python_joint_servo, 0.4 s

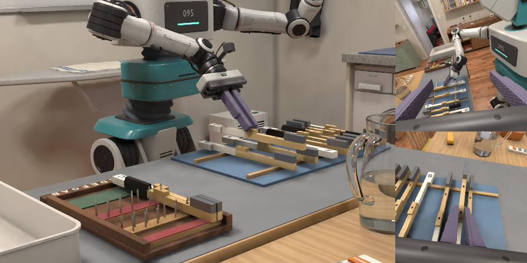R joints 96 45 -114 128 -147 79 105, 520 -201 97, 72 -12 -68, -17 -99 0, 12. L joints 73 51 -16 86 -43 106 -42, 383 221 465, -12 -92 -38, -97 18 -13, 128. Torso joints 312. Base. Camera 1412 -1457 423, -63 74 -22, 77 64 -3
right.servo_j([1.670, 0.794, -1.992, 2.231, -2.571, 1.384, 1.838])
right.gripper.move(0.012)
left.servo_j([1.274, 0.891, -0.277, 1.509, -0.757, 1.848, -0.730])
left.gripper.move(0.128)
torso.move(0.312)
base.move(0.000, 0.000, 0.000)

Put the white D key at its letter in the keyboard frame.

right.servo_j([1.768, 1.079, -2.021, 2.240, -2.530, 1.207, 1.610])
right.gripper.move(0.000)
left.servo_j([1.277, 0.891, -0.278, 1.506, -0.756, 1.849, -0.729])
